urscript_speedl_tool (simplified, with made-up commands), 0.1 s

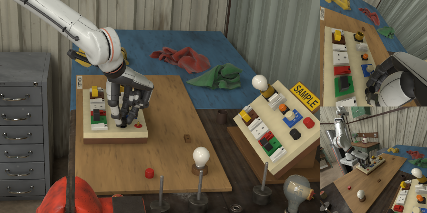R -69 676 1403, -2 100 1, 56 0 83, 11, tips 20 48 176, 33 80 178, 8 80 177, -14 60 80, -31 59 72. Base. Camera 755, 2 41 91, 100 -6 0

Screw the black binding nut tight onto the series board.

speedl(in_tool([0.011, 0.003, -0.001, -0.01, 0.05, 1.25]), a=5)
rq_move(255)
set_thumb([0.000, 0.000, 0.000])
set_index([0.000, 0.000, 0.000])
set_middle([0.000, 0.000, 0.000])
set_ring([0.000, 0.000, 0.000])
set_little([0.000, 0.000, 0.000])
set_base([0.000, 0.000, 0.00])
